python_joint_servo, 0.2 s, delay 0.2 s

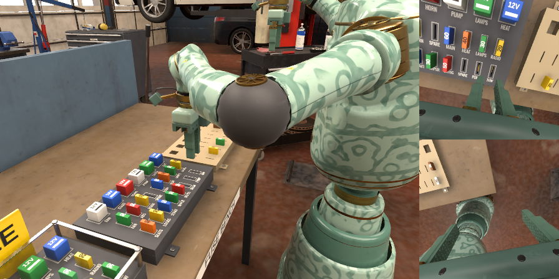R joints 141 61 -101 132 -98 119 -150, 331 -241 300, 0 0 -100, 0 -100 0, 110. L joints 82 63 -76 119 120 -113 92, 431 289 105, 0 0 -100, 0 -100 0, 20. Torso joints 290. Base. Camera 172 838 427, 33 -84 -43, -93 -36 -1
right.servo_j([2.468, 1.068, -1.766, 2.302, -1.707, 2.068, -2.611])
right.gripper.move(0.110)
left.servo_j([1.429, 1.096, -1.325, 2.070, 2.086, -1.978, 1.605])
left.gripper.move(0.020)
torso.move(0.290)
base.move(0.000, 0.000, 0.000)

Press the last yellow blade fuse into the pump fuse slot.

left.servo_j([1.495, 0.828, -1.415, 2.065, 2.080, -1.996, 1.880])
